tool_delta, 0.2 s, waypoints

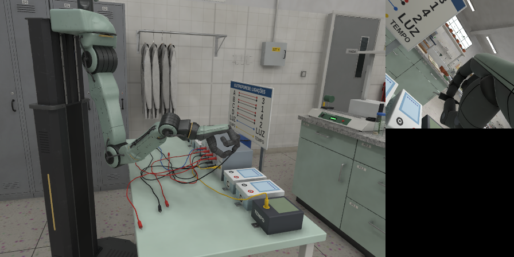R 165 326 905, 64 75 -15, 76 -61 23, 0, tips 22 43 128, 26 66 131, 8 54 76, -14 52 67. Base. Camera 528, 1 25 97, 100 -3 0

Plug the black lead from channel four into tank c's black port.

R517506504491503476501t504516492i501485491m500500500r500500500 B500500500
